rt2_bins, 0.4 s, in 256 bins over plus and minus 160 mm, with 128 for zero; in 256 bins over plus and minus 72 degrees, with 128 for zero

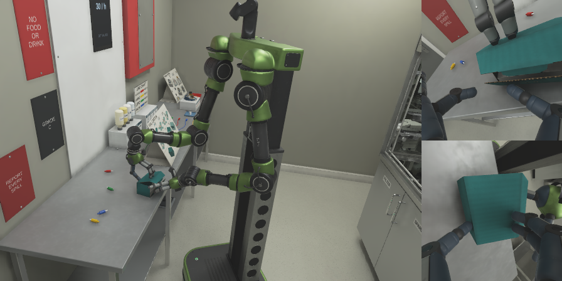R 474 -98 935, -41 30 -86, -69 51 51, 66, tips 0 -42 141, 12 41 142, -12 41 142. L 432 -24 900, 89 -20 -40, -41 -75 -53, 81, tips 0 32 129, 12 -103 128, -12 -30 131. Base. Camera 578 1271 1780, -28 -87 -41, -96 28 7

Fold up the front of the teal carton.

0 126 129 122 121 119 128 122 128 128 128 128 128 128 128 128 128 133 125 121 128 128 128 91 128 128 128 128 128 128 128 128 128 128 128 128
